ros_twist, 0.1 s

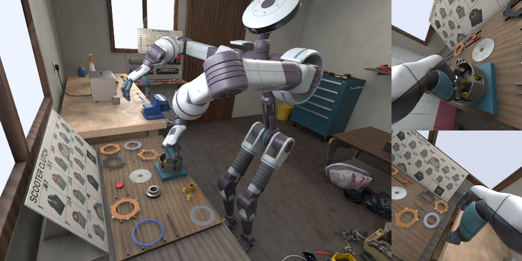R 600 -367 286, 0 1 -100, 100 0 0, 86, tips 22 5 153, 30 111 155, 6 112 154. L 555 21 79, -11 40 -91, -87 -47 -10, 0, tips 22 -45 153, 24 -73 155, 9 -56 79. Base. Camera 953 734 647, -51 -74 -44, -84 53 8

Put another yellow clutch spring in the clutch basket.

right_twist: {linear: {x: 0.000, y: 0.000, z: 0.000}, angular: {x: 0.00, y: 0.00, z: 0.00}}
right_gripper: {position: 0.086}
right_thumb: {thumb_x: 0.000, thumb_y: 0.000, thumb_z: 0.000}
right_index: {index_x: 0.000, index_y: 0.000, index_z: 0.000}
right_middle: {middle_x: 0.000, middle_y: 0.000, middle_z: 0.000}
left_twist: {linear: {x: 0.001, y: 0.001, z: -0.009}, angular: {x: 0.00, y: 0.00, z: 0.00}}
left_gripper: {position: 0.000}
left_thumb: {thumb_x: 0.000, thumb_y: 0.000, thumb_z: 0.000}
left_index: {index_x: 0.000, index_y: 0.000, index_z: 0.000}
left_middle: {middle_x: 0.000, middle_y: 0.000, middle_z: 0.000}
cmd_vel: {linear: {x: 0.000, y: 0.000}, angular: {z: 0.00}}
